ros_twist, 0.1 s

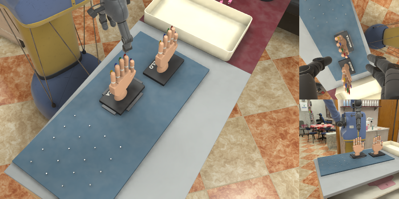R 631 -19 332, -1 4 -100, -99 13 2, 95, tips 0 -59 177, 15 59 178, -15 59 178. Camera 1225 -416 1101, -37 36 -85, 63 78 6

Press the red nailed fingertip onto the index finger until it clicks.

twist: {linear: {x: -0.128, y: -0.066, z: 0.076}, angular: {x: -0.13, y: -0.06, z: 0.00}}
gripper: {position: 0.142}
thumb: {thumb_x: 0.000, thumb_y: -0.093, thumb_z: 0.002}
index: {index_x: 0.000, index_y: 0.077, index_z: 0.003}
middle: {middle_x: 0.000, middle_y: 0.062, middle_z: 0.008}
